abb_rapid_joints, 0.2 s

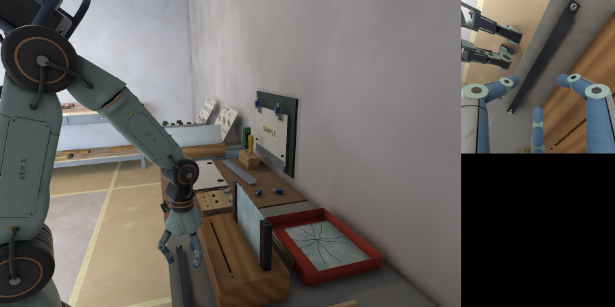R joints -18 1 133 -5 37 22, 289 98 884, -1 0 -100, 100 -2 -1, 65, tips 0 -40 146, 35 20 147, -35 20 146. Torso joints 188. Base. Camera 239 -539 1374, 26 92 -30, 96 -28 -2
MoveAbsJ [-17.7,1.0,132.9,-4.7,36.5,22.5], vmax, fine, tool0;
g_MoveTo 64.6;
Set_thumb [0.0,-40.2,146.3];
Set_index [35.1,20.1,146.7];
Set_middle [-35.1,19.9,146.4];
Set_torso [188.3];
Set_base [0.0,0.0,0.0];

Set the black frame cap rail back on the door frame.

MoveAbsJ [-17.5,4.3,134.4,-5.3,31.4,22.9], vmax, fine, tool0;
g_MoveTo 65.3;
Set_thumb [0.0,-40.3,146.3];
Set_index [35.7,20.1,146.5];
Set_middle [-35.9,20.2,146.2];
